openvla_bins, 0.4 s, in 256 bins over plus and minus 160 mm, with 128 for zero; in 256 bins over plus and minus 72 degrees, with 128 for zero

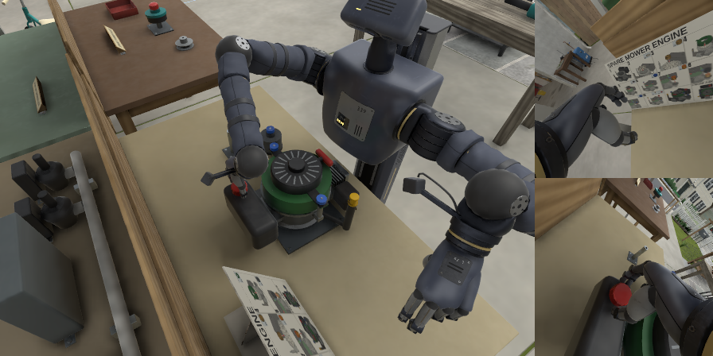R -82 24 914, 5 65 76, -41 -69 61, 52, tips 15 13 124, 24 80 126, 6 80 126, -10 40 62, -21 38 56. L 258 210 551, 4 64 76, 57 -65 51, 63, tips 15 -8 124, 24 -85 125, 6 -85 125, -10 -40 66, -21 -39 60. Base. Camera 1639, -4 -65 -76

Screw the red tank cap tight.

128 127 127 125 90 83 138 128 128 128 128 128 128 128 128 128 128 129 130 128 128 130 128 128 128 128 128 128 166 128 128 128 128 128 128 128 128 128 128 128 128 128 128 128 128 128 128
